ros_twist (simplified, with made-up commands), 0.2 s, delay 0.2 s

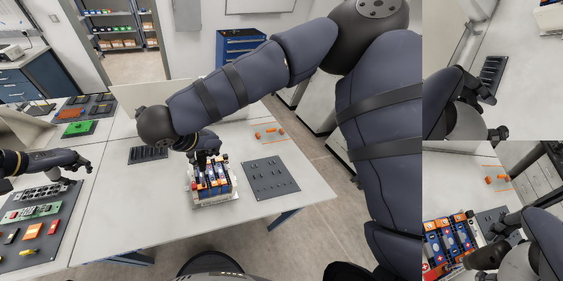R 400 8 303, -5 -1 -100, 72 -69 -2, 44, tips 15 17 125, 24 75 125, 7 76 125, -10 43 59, -22 41 54. L 390 400 242, 0 0 -100, -82 57 0, 19, tips 15 -23 125, 16 -70 125, 6 -43 74, -10 -40 66, -21 -39 59. Base. Camera 130 -4 674, 67 -4 -74, -5 -100 0

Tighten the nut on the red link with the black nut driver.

right_twist: {linear: {x: 0.000, y: 0.001, z: -0.002}, angular: {x: 0.02, y: 0.00, z: 2.11}}
right_gripper: {position: 0.045}
right_thumb: {thumb_x: 0.000, thumb_y: 0.000, thumb_z: 0.000}
right_index: {index_x: 0.000, index_y: 0.000, index_z: 0.000}
right_middle: {middle_x: 0.000, middle_y: 0.000, middle_z: 0.000}
right_ring: {ring_x: 0.001, ring_y: 0.004, ring_z: 0.011}
right_little: {little_x: -0.002, little_y: 0.000, little_z: 0.005}
left_twist: {linear: {x: 0.000, y: 0.000, z: 0.000}, angular: {x: 0.00, y: 0.00, z: 0.00}}
left_gripper: {position: 0.019}
left_thumb: {thumb_x: 0.000, thumb_y: 0.000, thumb_z: 0.000}
left_index: {index_x: 0.000, index_y: 0.000, index_z: 0.000}
left_middle: {middle_x: 0.000, middle_y: 0.000, middle_z: 0.000}
left_ring: {ring_x: 0.000, ring_y: 0.000, ring_z: 0.000}
left_little: {little_x: 0.000, little_y: 0.000, little_z: 0.000}
cmd_vel: {linear: {x: 0.000, y: 0.000}, angular: {z: 0.00}}
